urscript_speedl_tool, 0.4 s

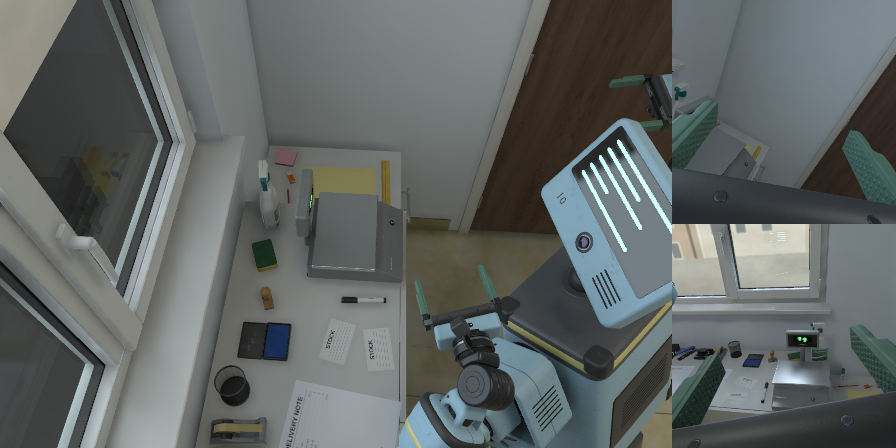R 650 887 926, -99 6 -8, -9 -17 98, 110. L 209 910 489, -15 6 99, 97 -19 16, 110. Camera 2316, 0 83 56, 100 0 0

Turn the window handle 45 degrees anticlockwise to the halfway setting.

speedl(in_tool([0.033, 0.016, 0.009, 0.01, -0.02, 0.02]), a=5) # right
rq_move(0) # right
speedl(in_tool([0.038, 0.000, 0.011, 0.00, -0.02, -0.02]), a=5) # left
rq_move(0) # left
